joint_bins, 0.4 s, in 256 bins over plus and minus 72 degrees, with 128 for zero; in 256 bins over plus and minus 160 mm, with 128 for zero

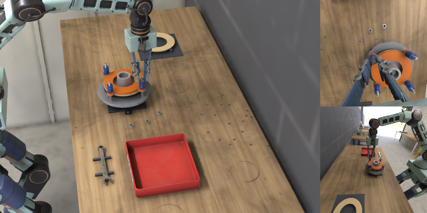R joints 35 41 47 80 -30 72 95, 584 -56 142, -1 1 -100, -99 -15 1, 22. Torso joints 329. Base. Camera 363 -1563 1231, 14 76 -63, 98 -19 -1

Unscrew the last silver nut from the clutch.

118 122 110 129 140 124 211 40 128 128 128 128
